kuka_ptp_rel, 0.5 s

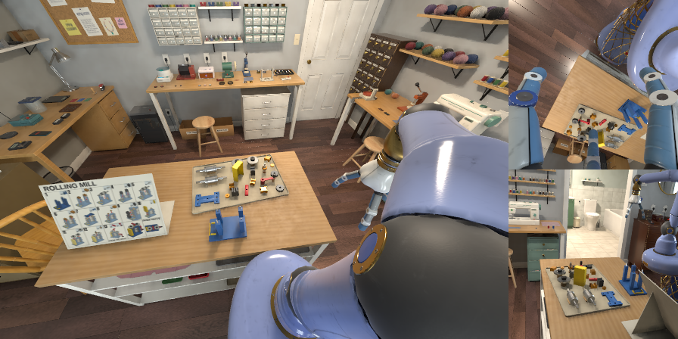R joints 33 -14 -14 116 -3 77 -136, 240 -217 367, 0 0 -100, 0 100 0, 142, tips 0 -82 147, 71 41 147, -71 41 147. Torso joints 578. Base. Camera 20 137 784, 69 -12 -72, -17 -98 0

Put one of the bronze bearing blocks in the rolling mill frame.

PTP_REL {A1 0.04, A2 0.16, A3 -0.15, A4 -0.11, A5 0.05, A6 -0.02, A7 -0.21}
SET_base({forward 27.5, left 109.3, turn_left -1.86})
